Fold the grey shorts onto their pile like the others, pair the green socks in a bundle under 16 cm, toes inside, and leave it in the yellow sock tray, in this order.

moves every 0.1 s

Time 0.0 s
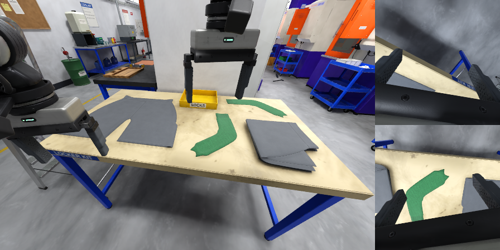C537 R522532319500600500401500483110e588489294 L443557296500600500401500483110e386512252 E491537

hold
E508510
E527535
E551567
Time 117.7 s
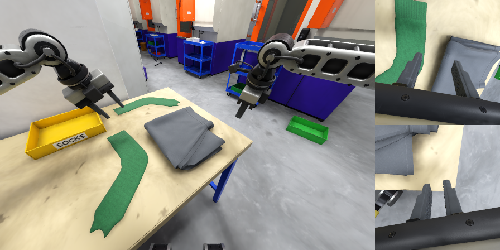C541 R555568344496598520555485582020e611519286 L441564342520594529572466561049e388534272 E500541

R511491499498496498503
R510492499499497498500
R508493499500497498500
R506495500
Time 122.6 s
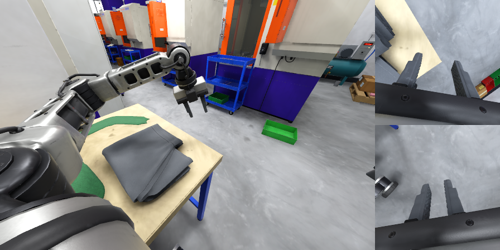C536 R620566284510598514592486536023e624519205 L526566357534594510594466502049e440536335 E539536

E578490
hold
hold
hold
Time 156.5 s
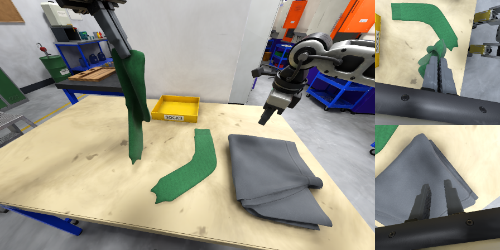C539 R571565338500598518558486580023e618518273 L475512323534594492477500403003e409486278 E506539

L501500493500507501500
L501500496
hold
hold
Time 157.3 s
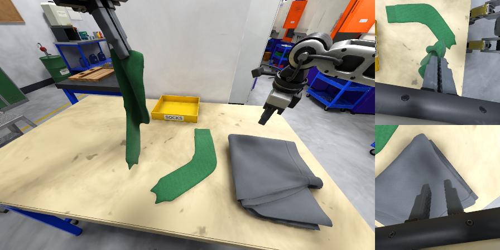C539 R571565338500598518558486580023e618518273 L475512321533594490472500404003e410486278 E506539

hold
hold
hold
hold
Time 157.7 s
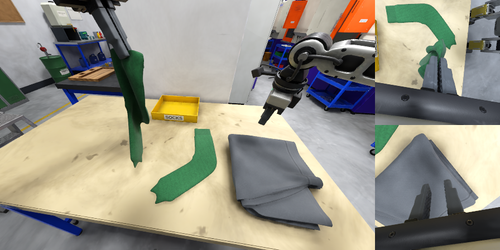C539 R571565338500598518558486580023e618518273 L475512321533594490472500404003e410486278 E506539

hold
hold
hold
hold
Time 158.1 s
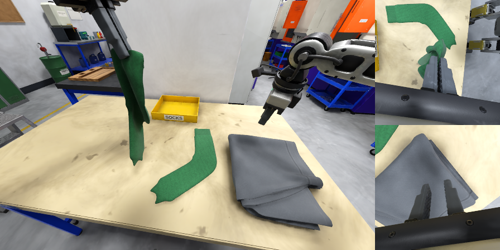C539 R571565338500598518558486580023e618518273 L475512321533594490472500404003e410486278 E506539

hold
hold
hold
hold
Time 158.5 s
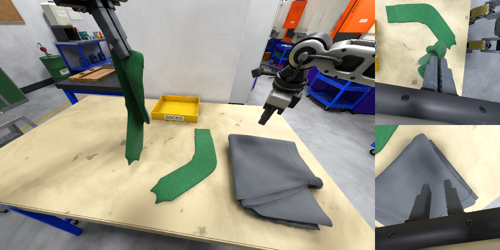C539 R571565338500598518558486580023e618518273 L475512321533594490472500404003e410486278 E506539

hold
hold
hold
hold
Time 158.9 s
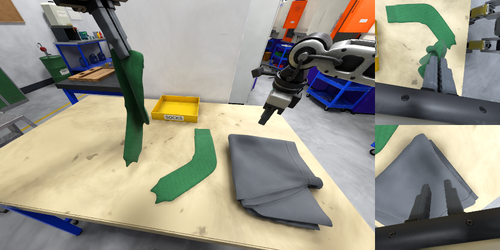C539 R571565338500598518558486580023e618518273 L475512321533594490472500404003e410486278 E506539

hold
hold
hold
hold
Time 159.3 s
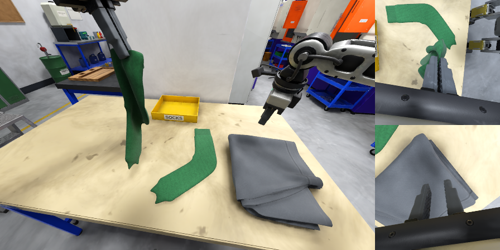C539 R571565338500598518558486580023e618518273 L475512321533594490472500404003e410486278 E506539

hold
hold
hold
hold
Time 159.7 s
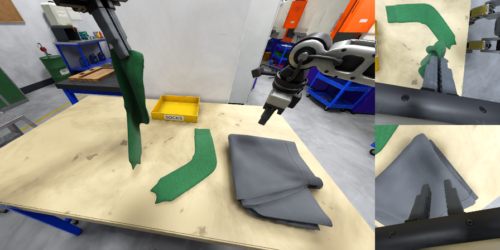C539 R571565338500598518558486580023e618518273 L475512321533594490472500404003e410486278 E506539

hold
hold
hold
hold
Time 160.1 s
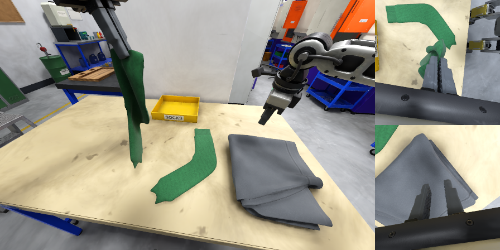C539 R571565338500598518558486580023e618518273 L475512321533594490472500404003e410486278 E506539

hold
hold
hold
hold
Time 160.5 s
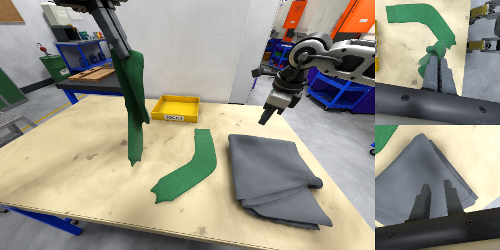C539 R571565338500598518558486580023e618518273 L475512321533594490472500404003e410486278 E506539

hold
hold
hold
hold
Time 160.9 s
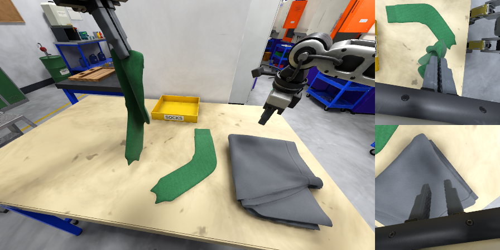C539 R571565338500598518558486580023e618518273 L475512321533594490472500404003e410486278 E506539

hold
L500500499
L501500497500501500500
L503500495500502500500
L505500492500503500500
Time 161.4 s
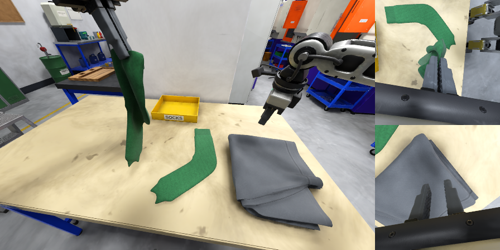C539 R571565338500598518558486580023e618518273 L476512320533594490470500404003e410486278 E506539

L507501488500504500500
L508501485500505500500
L509501484500505500500
L510501483500506500500
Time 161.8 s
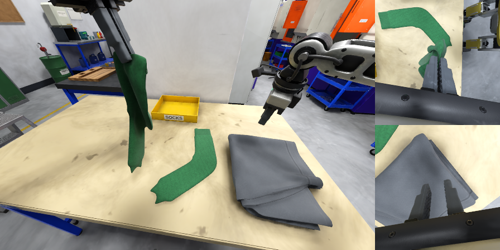C539 R571565338500598517558486580023e618518273 L479513314532594488464500407003e409485277 E506539

L510501483500506500500
L509501484500506500500
L509501483499506500500
L510501483499505500500
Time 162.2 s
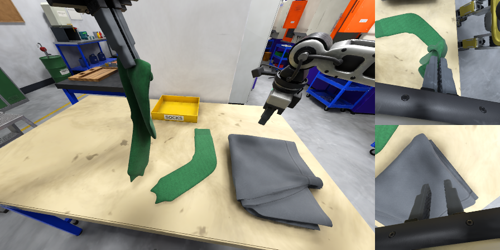C539 R571565338500598517558486580023e618518273 L483513307530594485456500410003e410484276 E506539

L510501483500505500500
L510501483500506500500e501500501
L509501484500506499500
L509501484500506499500
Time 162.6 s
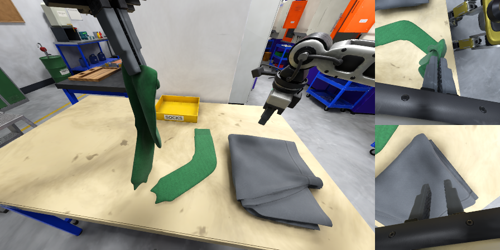C539 R571565338500598517558486580023e618518273 L487514299529594482449500414003e411483276 E506539

L509501483500506500500
L510501483500505500500
L510501484500505500500
L508501485500505500500
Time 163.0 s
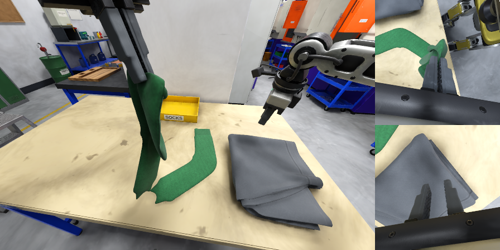C539 R571565338500598517558486580023e618518273 L491514293528594481443500418003e412481275 E506539

L507501487500505500500
L505501490500504500500
L504500493
L502500497499501500500
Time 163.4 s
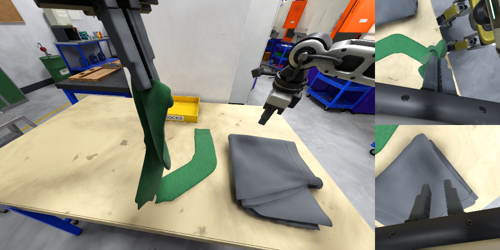C539 R571565338500598517558486580023e618518273 L494515288527594479438500421003e414480275 E506539

hold
hold
L500500500
hold
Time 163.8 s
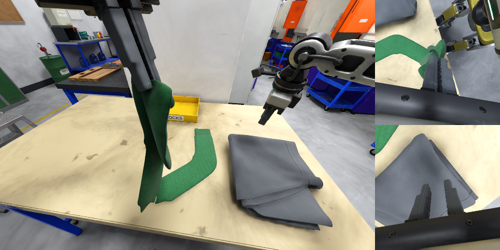C539 R571565338500598518558486580023e618518273 L494515287527594478438500422003e414480275 E506539

hold
hold
hold
hold
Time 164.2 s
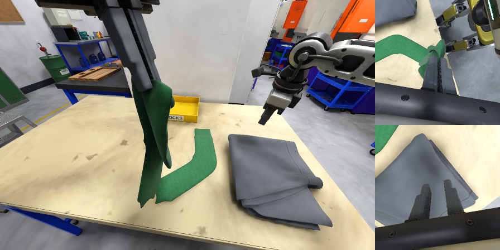C539 R571565338500598518558486580023e618518273 L494515287527594478438500422003e414480275 E506539

hold
hold
hold
hold
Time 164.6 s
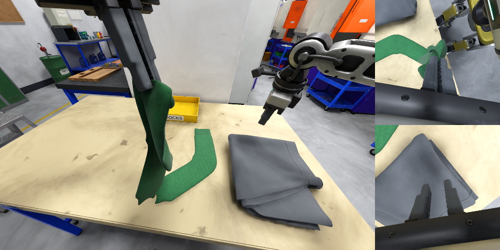C539 R571565338500598518558486580023e618518273 L494515287527594478438500422003e414480275 E506539

hold
hold
hold
hold
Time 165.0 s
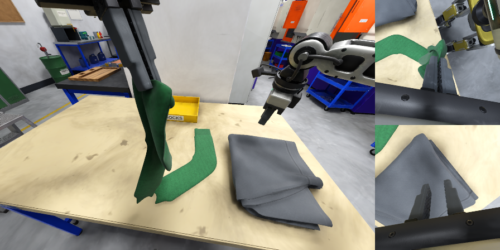C539 R571565338500598518558486580023e618518273 L494515287527594478438500422003e414480275 E506539

hold
hold
hold
hold
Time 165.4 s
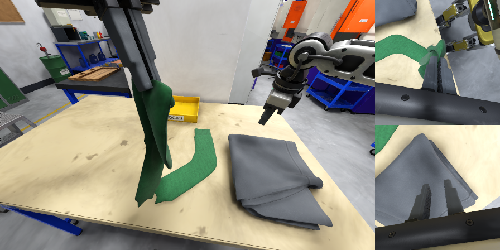C539 R571565338500598518558486580023e618518273 L494515287527594478438500422003e414480275 E506539

hold
hold
hold
hold
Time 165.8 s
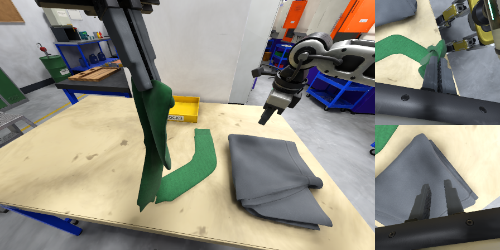C539 R571565338500598518558486580023e618518273 L494515287527594478438500422003e414480275 E506539

hold
hold
B495500493
B485500477
R501499498 B473501460
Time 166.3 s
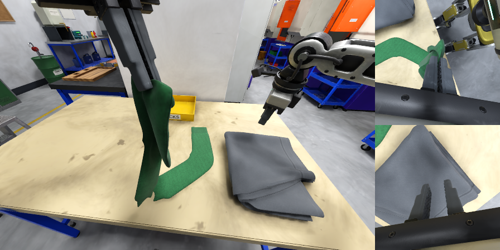C539 R571565337500599517558486580023e617518276 L494515287527594478438499422003e413480275 E506539

B467501452
L501500498501500500500 B470501455
B479501469
hold
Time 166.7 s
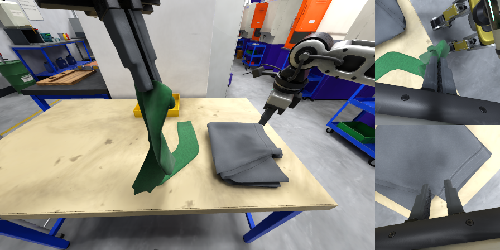C539 R571565338500598518558485580023e618518274 L495515287527594479438500422003e414480276 E506539

R499501502 L498500502
R499501502
hold
hold
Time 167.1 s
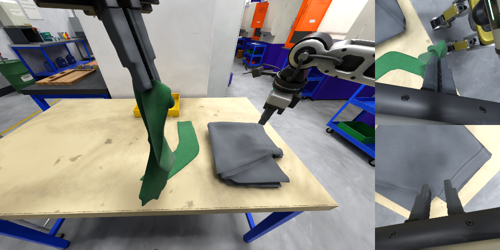C539 R571565338500598518558486580023e618518273 L494515287527594479438500422003e414480275 E506539

hold
hold
hold
hold
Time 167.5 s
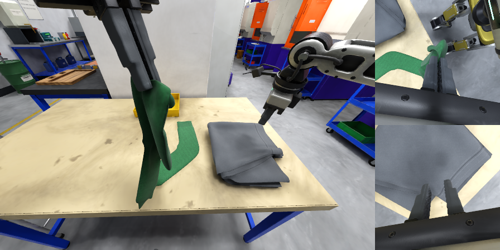C539 R571565338500598517558486580023e618518273 L494515287527594479438500422003e414480275 E506539

hold
hold
hold
hold
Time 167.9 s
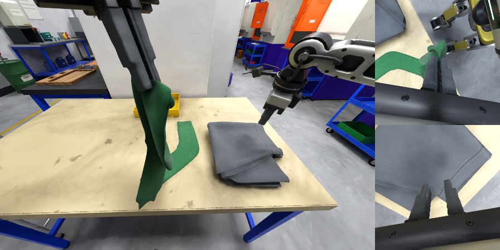C539 R571565338500598518558486580023e618518273 L494515287527594479438500422003e414480275 E506539

hold
hold
hold
hold
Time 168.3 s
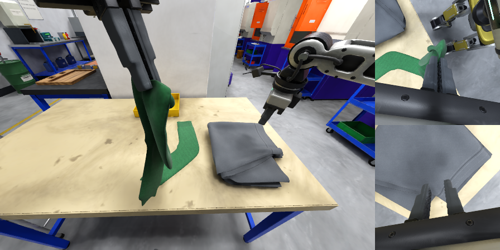C539 R571565338500598518558486580023e618518273 L494515287527594479438500422003e414480275 E506539

hold
hold
hold
hold
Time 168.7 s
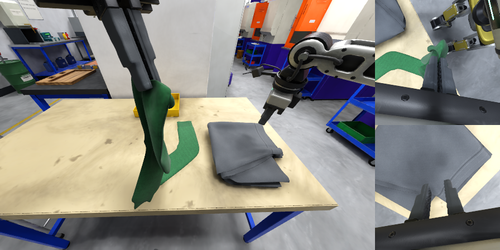C539 R571565338500598518558486580023e618518273 L494515287527594479438500422003e414480275 E506539

hold
hold
hold
hold
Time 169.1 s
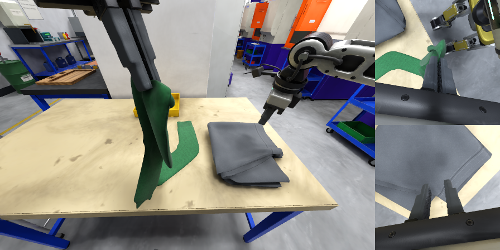C539 R571565338500598518558486580023e618518273 L494515287527594479438500422003e414480275 E506539

hold
hold
hold
hold
